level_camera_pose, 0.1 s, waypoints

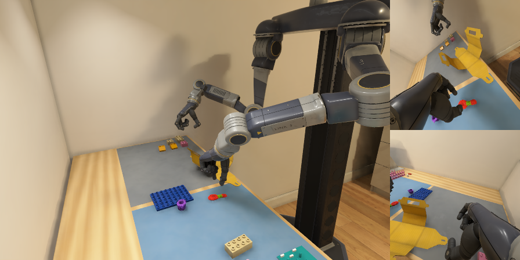R -42 358 1027, 20 87 -45, -91 0 -41, 30, tips 16 16 107, 16 78 107, 7 44 74, -10 40 66, -21 39 59. L 57 408 671, 0 100 -1, 49 -1 -87, 14, tips 15 -26 124, 15 -67 125, 6 -44 75, -10 -40 66, -21 -39 60. Base. Camera 1263, -2 33 94, 100 5 0
R490589507520587455409500459030t500500500i500500500m500500500r500500500l500500500 L514602418500600499549499413014t500500500i500500500m500500500r500500500l500500500 B500500500

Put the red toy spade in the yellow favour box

Rr500500499l499500500 L515608418500600500550500413014i501500500m500500499r500500499l501500500
